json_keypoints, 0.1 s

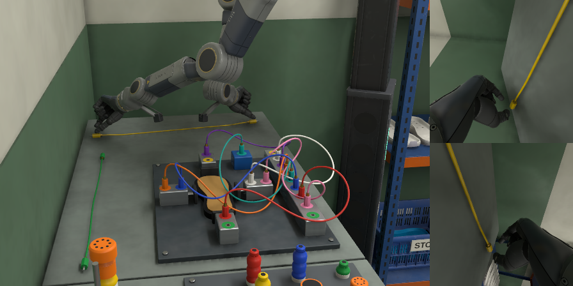R 280 -152 36, -57 -52 -64, 60 -79 10, 12, tips 15 28 124, 15 66 126, 7 44 74, -10 40 66, -22 40 59. L 684 148 36, 62 37 -69, -59 80 -11, 11, tips 15 -28 124, 15 -65 125, 7 -43 74, -10 -40 66, -22 -39 59. Base. Camera -232 1395 593, 35 -86 -38, -92 -38 0
{"right": {"points": [348.6, -89.6, 112.4, 270.3, -138.9, 34.4, 289.3, -164.1, 37.7], "thumb": [14.5, 28.0, 124.2], "index": [15.1, 65.7, 125.8], "middle": [6.7, 43.6, 73.8], "ring": [-10.0, 40.3, 65.8], "little": [-21.7, 39.6, 59.3]}, "left": {"points": [609.3, 103.8, 119.0, 675.0, 160.3, 34.6, 693.4, 135.2, 37.9], "thumb": [14.9, -28.2, 124.3], "index": [14.9, -65.5, 125.1], "middle": [6.6, -43.4, 74.1], "ring": [-10.0, -40.4, 65.9], "little": [-21.6, -39.2, 59.3]}, "base": [0.0, 0.0, 0.000]}

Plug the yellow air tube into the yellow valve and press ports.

{"right": {"points": [349.1, -88.2, 112.2, 270.8, -137.6, 34.2, 289.6, -162.6, 37.5], "thumb": [14.1, 27.5, 124.5], "index": [15.0, 65.6, 125.8], "middle": [6.6, 43.3, 73.7], "ring": [-10.0, 40.2, 65.2], "little": [-21.3, 39.6, 58.7]}, "left": {"points": [609.1, 104.4, 119.7, 674.8, 161.0, 35.2, 693.2, 135.9, 38.5], "thumb": [15.1, -27.6, 123.9], "index": [14.8, -65.1, 125.0], "middle": [6.5, -43.3, 73.5], "ring": [-10.0, -40.4, 66.1], "little": [-20.9, -39.3, 58.7]}}
